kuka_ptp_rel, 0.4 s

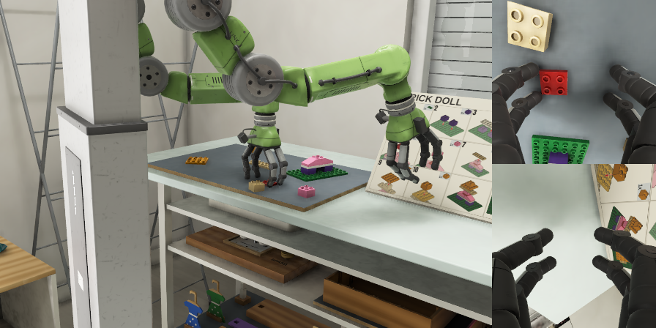R joints 10 -23 49 74 153 92 146, 523 -277 122, 40 -7 -92, 92 -4 40, 44, tips 18 -30 147, 18 30 146, -18 30 146, -18 -30 146. L joints -18 -26 32 85 144 111 81, 353 109 27, 0 0 -100, -16 99 0, 76, tips 19 46 146, 18 -46 146, -18 -47 147, -18 45 147. Torso joints 790. Base. Camera -381 -1041 416, 49 83 -25, 86 -50 2

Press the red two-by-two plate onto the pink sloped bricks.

R: PTP_REL {A1 0.01, A2 -0.09, A3 0.03, A4 0.09, A5 0.01, A6 0.00, A7 -0.02}
R: GRIP(44.0)
L: PTP_REL {A1 0.04, A2 -1.41, A3 1.95, A4 1.85, A5 -1.67, A6 3.30, A7 -1.29}
L: GRIP(76.3)
L: SET_ring({ring_x 0.0, ring_y 2.0, ring_z -0.2})
